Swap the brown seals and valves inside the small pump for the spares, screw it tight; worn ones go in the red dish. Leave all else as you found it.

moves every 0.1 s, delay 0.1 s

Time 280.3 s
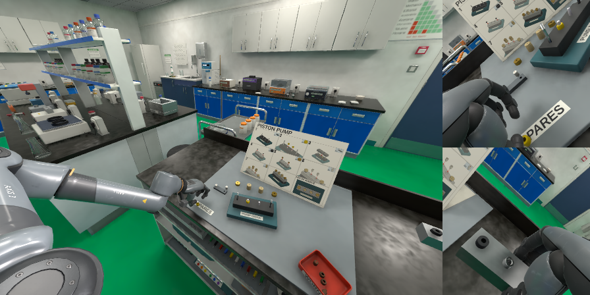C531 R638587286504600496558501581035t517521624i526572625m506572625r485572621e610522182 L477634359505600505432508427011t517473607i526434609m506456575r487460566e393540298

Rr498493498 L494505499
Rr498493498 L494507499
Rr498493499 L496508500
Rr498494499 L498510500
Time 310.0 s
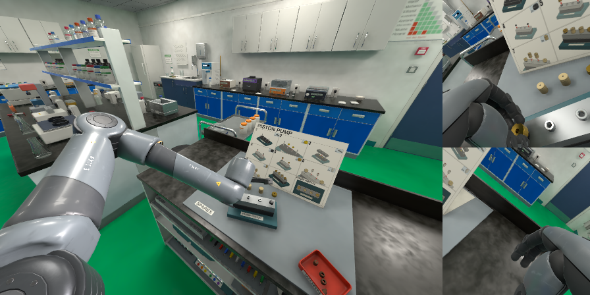C531 R638588286499600500560500580056t517511624i527583625m506583624r484583621e608519182 L519616354499600500484500401014t517469623i525439624m506438624r486458556e431537326

L500501501500553499500
R501500500 L501501500500548499500e484489488
L501500501500542499500
L502500501501534499500e505482497
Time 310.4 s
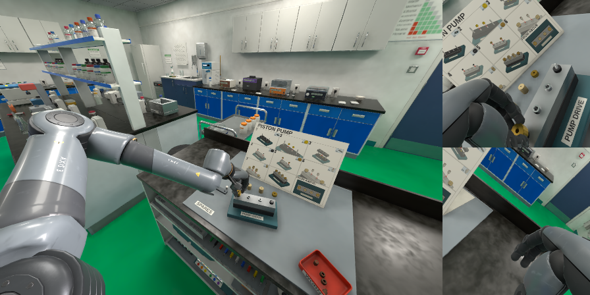C531 R639588286499600500560500580056t517511624i527583625m506583624r484583621e608519182 L519616353499600500420499440014t517469623i525439624m506438624r486458556e418534319

L502499501501528499500
L502499502501526499500t503481494i500506498m500507498r500499500
L502499503501526499500e505503504
R500501501 L501499503501528500500e498522507
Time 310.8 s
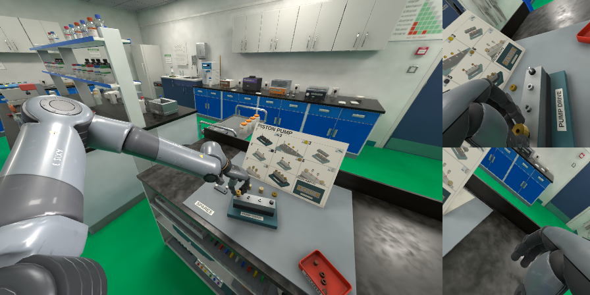C531 R638588286499600500560500580056t517511624i527583625m506583624r484583621e608519182 L519616354499600500402499478014t518470624i525439624m506439624r486457556e421527318

R500501502 L501500502500530500500e497533509
L501500501500532500500
L500500501500537500500t499481494i499507498m500506498
L500501501500547501500
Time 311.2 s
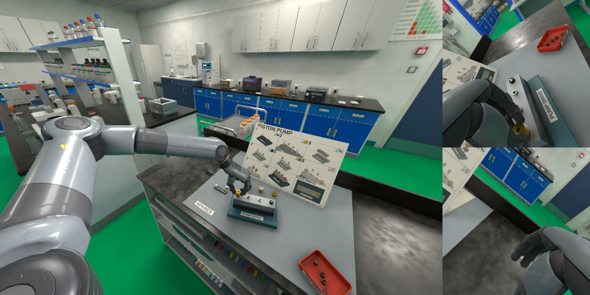C531 R638588286500600500560500580056t517511624i527583625m506583624r484583621e608519182 L519616353500600501403499524014t519469623i525438624m506439624r486457556e421537322

L500501501500551500500t499489497i500505499m500504499
L501501500499542500500t501498500i500501500m500501500
L501501500500529500500t501501500i500499500m500500499
L500501500500515500500t501501500m500499500
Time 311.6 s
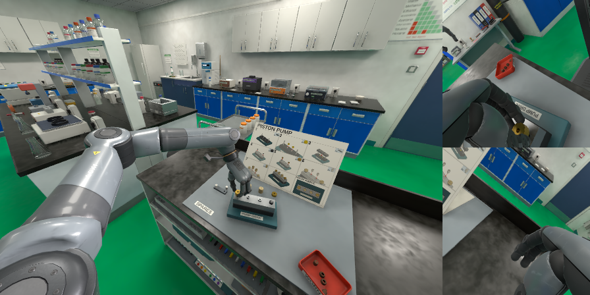C531 R638588286499600500560500580056t517511624i527583625m506583624r484583621e608519182 L518616354500600500438500578016t519470624i525438625m506438625r486457556e432547328

L500501500500505500500t500502500i500498500m500498500
Lt500502500i500498500m500497500
Lt499504500i500495500m500495500r500501503
Lt498504500r500502506
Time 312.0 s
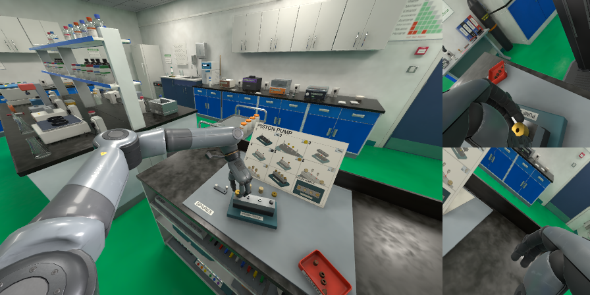C531 R638588286499600500560500580056t517511624i527583625m506583624r484583621e608519182 L518616354500600500445500583021t519473624i525435625m506435624r486457556e436548329

L500499499501489501500t498502500m500497500r500503507e491493497
L500499498502475503500r500502506
L500499498503462503500r500501504
L501498499503453503500e472478486
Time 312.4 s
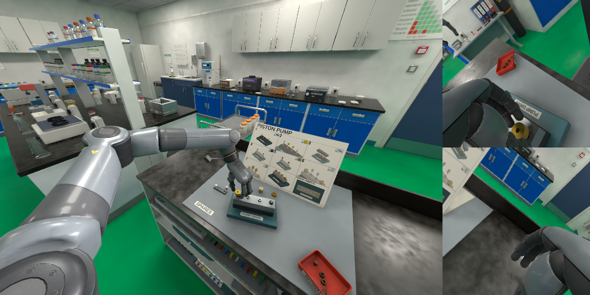C531 R638589286499600500560500580056t517511624i527583625m506583624r484583621e607519182 L518616353497600502425496566028t517476624i525431625m506431624r487460564e431546327

L502497500502452503500r500500502e480471486
L503496500500456503500
L503497500500460502500
L502499501500461501500
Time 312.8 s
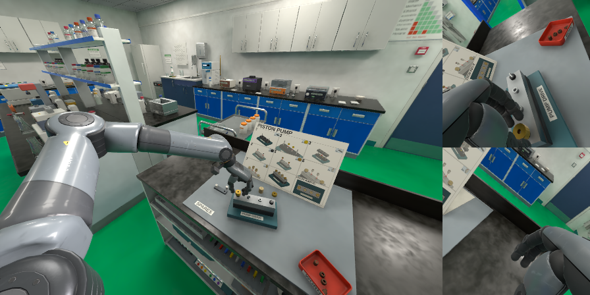C531 R638588286499600500560500580056t517511624i527583625m506583624r484583621e608519182 L519615353490599500401490503028t517476624i525431625m506431624r487460567e423535322

L501500500500462500500
L500500500499461499500e492507498
L499501501499457500500e492521502
L499501502500452500500
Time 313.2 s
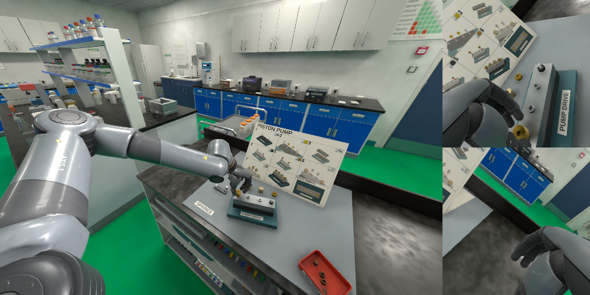C531 R638588286499600500560500580056t517511624i527583625m506583624r484583621e608519182 L519615353491599494416489447028t517476624i525431625m506431624r487460567e420533320

L499501502500449500500
L500500502500447500500
L499501502500446500500
L499501502500445501500e534503514
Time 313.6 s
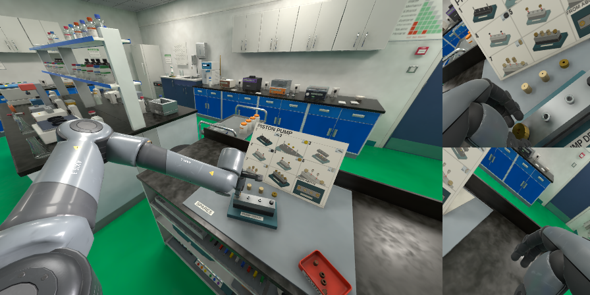C531 R638589286499600500560500580056t517511624i527583625m506583624r484583621e608519182 L519615354498599489477489403028t517476624i525431625m506431624r487460567e423540324

L498502501500446501500
L498502500500446501500t499496500i500502500m500502500
L498503499499446501500t499494500i500505500m500505500e537507509
L498504499499447501500t500497500
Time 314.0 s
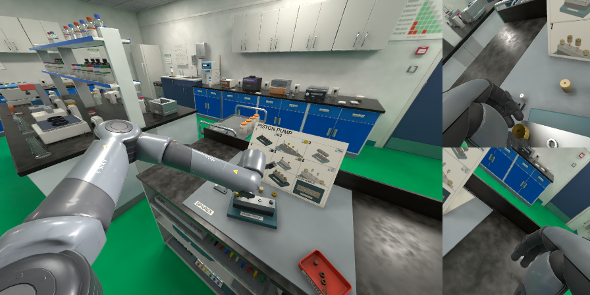C531 R638588286499600500560500580056t517511624i527583625m506583624r484583621e607519182 L518616355507599492554489417025t517474624i525432625m506432624r487460567e438542329

L499503499499455501500t500500499i500505500m500505500
L499502499499467501500i500505500m500505500
L499501500500482500500i500505500m500505500
L499500500500494500500i500499500m500505500
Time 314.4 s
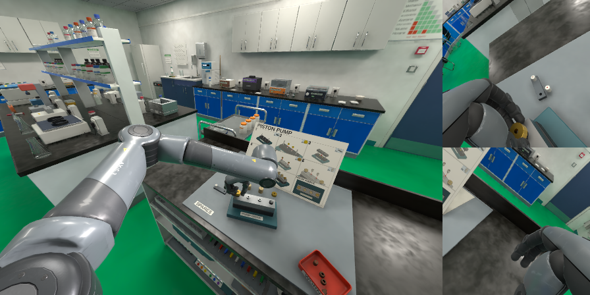C531 R638588286499600500560500580056t517511624i527583625m506583624r484583621e607519182 L518617355510599496590489458020t516474623i525438625m506438624r487460567e449546331

Li500501500m500500499
Lt501491499i500504499m500502499r500500499
L500500500500503500500t502488497i499506498m500503498r500500497
L501499500500515500500t501490498e495493499
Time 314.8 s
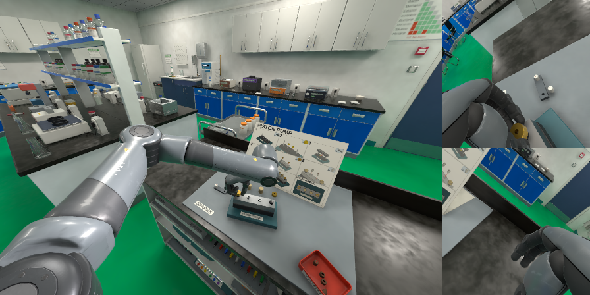C531 R638588286499600500560500580056t517511624i527583625m506583624r484583621e608519182 L518617355510599496592490463017t516473623i525439625m506440624r487460566e449546331

L501499501500529500500t501489497i500506498m500504498r500500497
L501499501500542500500t501488497i499507498m500505498r500500497
L501498501500550500500t501487497i499508498m500506498r500500497
L502498500501553500500t501485496i499509497m500506497r500500497e466490492
